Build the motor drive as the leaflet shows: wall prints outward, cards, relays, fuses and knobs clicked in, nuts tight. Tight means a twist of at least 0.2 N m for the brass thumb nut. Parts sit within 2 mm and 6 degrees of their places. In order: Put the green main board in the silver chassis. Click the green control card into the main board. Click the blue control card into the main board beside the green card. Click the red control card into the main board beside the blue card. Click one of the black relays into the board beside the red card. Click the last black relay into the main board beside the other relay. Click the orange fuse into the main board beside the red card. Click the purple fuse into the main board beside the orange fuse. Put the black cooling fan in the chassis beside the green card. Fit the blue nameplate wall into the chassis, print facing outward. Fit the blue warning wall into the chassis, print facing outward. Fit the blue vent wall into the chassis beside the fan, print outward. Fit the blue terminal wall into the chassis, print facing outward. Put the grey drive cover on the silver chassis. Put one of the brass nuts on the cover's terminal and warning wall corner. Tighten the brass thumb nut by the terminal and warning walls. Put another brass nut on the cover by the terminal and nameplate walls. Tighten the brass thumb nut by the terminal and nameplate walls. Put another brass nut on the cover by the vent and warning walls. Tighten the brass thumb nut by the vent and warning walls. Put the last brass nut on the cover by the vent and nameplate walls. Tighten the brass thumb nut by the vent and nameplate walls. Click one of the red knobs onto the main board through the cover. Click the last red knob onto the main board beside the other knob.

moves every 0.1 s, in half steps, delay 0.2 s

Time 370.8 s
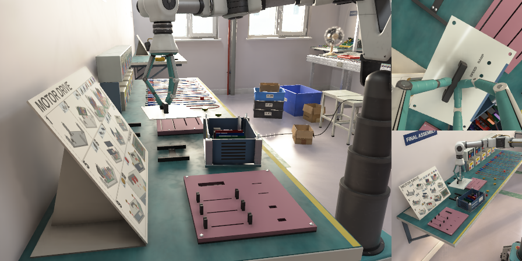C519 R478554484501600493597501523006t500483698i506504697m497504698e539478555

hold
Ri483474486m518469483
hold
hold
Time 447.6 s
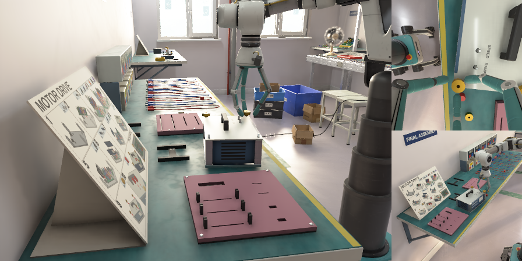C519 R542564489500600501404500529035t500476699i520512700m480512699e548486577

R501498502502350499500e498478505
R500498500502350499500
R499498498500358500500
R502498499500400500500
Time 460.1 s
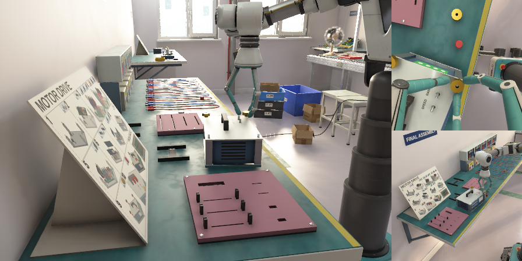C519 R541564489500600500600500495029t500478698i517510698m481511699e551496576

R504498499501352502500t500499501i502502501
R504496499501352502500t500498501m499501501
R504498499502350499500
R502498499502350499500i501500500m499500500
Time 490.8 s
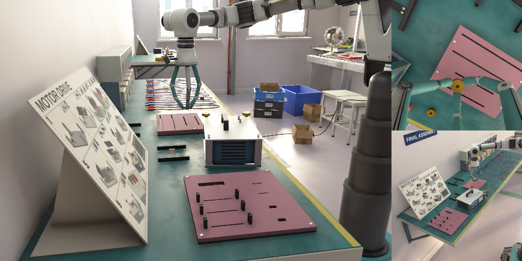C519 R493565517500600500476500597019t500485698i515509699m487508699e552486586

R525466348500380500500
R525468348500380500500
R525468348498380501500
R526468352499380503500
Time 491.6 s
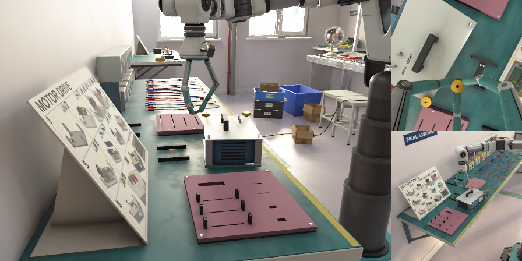C519 R501555465500600499400499491019t500485698i515509699m487508699e540481548

R514488427500440500500
R512492429501442502500
R513504431499444503500
R513518436499450503500
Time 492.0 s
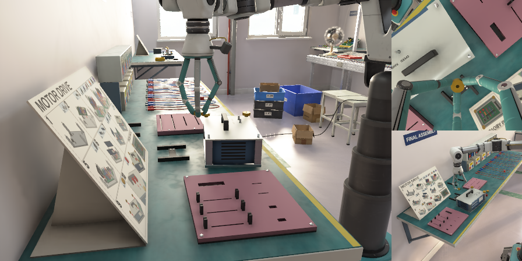C519 R503553451500600500412500452019t500485698i515509699m487508699e540479533

R509530456500464500500t500513496i478487490m520491492
R506534475500480500500
R503524490
hold
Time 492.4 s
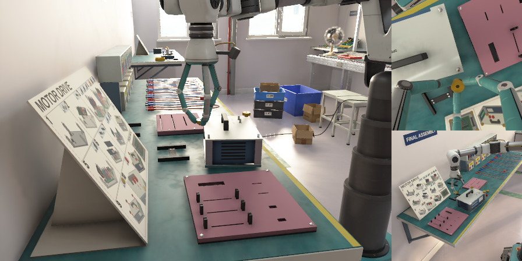C519 R504556441500600500429500430019t500485698i515509699m487509699e542479523

hold
R504498499
hold
R506498498
R515498494
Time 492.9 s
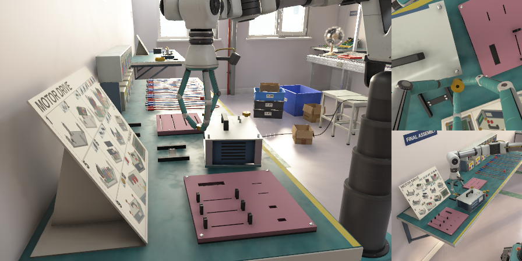C519 R504559440500600499430499428019t500485698i515509699m487509699e542481522

R525500493
R530502493502500499500
R526506495
R516508496
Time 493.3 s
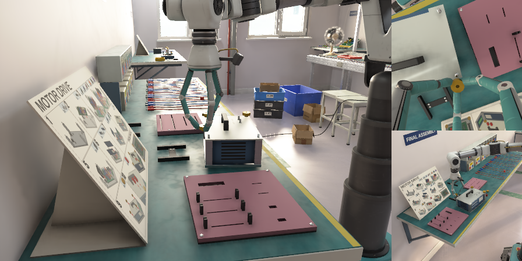C519 R506559439499600499430499428019t500485698i515509699m487509699e542481522

R509510497
R504510499
R504508499
R502508499
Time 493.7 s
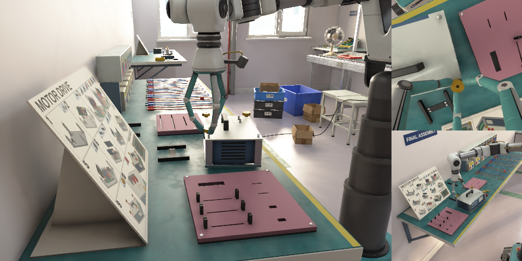C519 R509561439500600500430500428019t500485698i515509699m487509699e543482522

R504508499
hold
hold
R503498497
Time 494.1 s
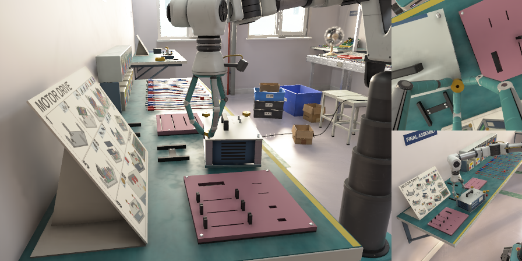C519 R509563439500600500430500428019t500485698i515509699m487509699e543483522

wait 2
R504500499500510500500i477488489m522491491
R504502499500528500500
R504504499500568500500
R504502499500606500500
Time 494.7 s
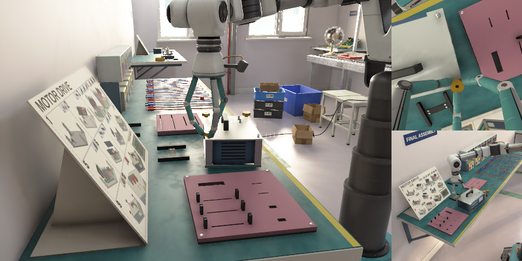C519 R509563439500600500429500429019t500485698i514508699m487508698e543483521

R505502496500634500500
R505502496500644500500
R505502496500646500500
R505502496500648500500
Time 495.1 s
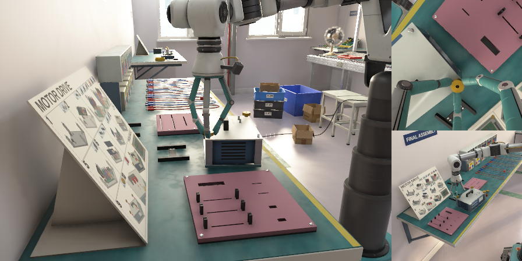C519 R509563439500600500403500475019t500485698i515508698m487509698e543484521

R504502494500648500500
R502502495500648500500e505516496
R502502495501646502500i476488490m521489491
R500502496501646502500
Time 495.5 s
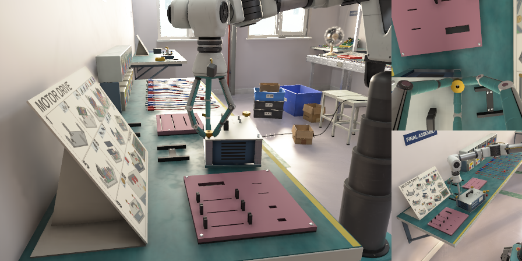C519 R509563439500600500418500558019t500485698i515508698m487509698e543485521

R500502496500648500500
R500502496498648501500
R501502497498648501500
R501502497500648500500t501513496i475488490m520487491
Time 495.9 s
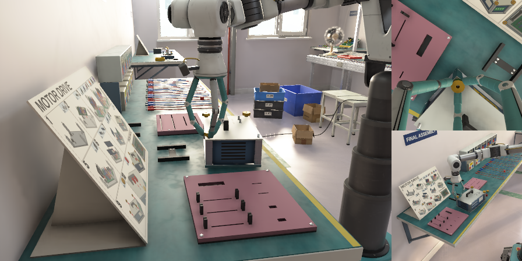C519 R509563438500600500492500600019t500486698i515509698m488510698e544487520

R499502498500648500500
R499502498500648500500
R499502498500646500500e506518498
R500502500500646500500
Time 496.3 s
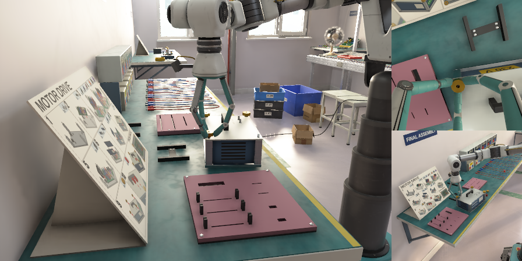C519 R509564438500600500571500570019t500486698i516509698m488509698e544488520

R502502499500648500500
R502502499501648502500t501513496i474489490m519488492
R502502499500648500500
R502502499500648500500t501514495m519489492
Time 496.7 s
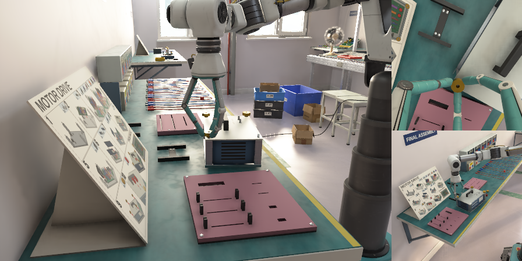C519 R508564438500600500600500490019t500485698i515509698m488509698e545490520

R503502501500648500500
R503502501500648500500
R504502500500646500500
R504502499500638500500e508522497
